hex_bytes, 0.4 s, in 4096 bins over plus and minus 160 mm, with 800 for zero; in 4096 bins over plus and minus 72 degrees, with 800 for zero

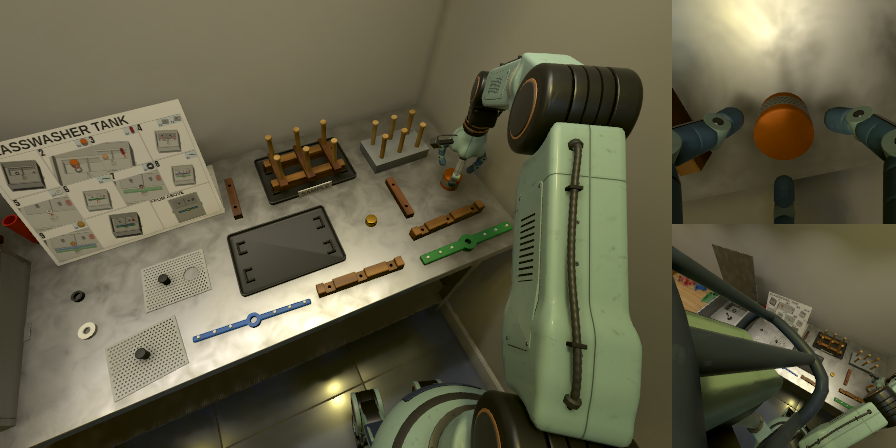R 333 676 598, 0 100 0, 38 0 92, 70, tips 0 -43 147, 37 22 147, -37 22 147. Base. Head -8 58. Camera 736, 0 85 53, 100 0 0

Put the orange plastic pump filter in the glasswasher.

8057FE8E0800800800820800800800800800800800800800800800800800800
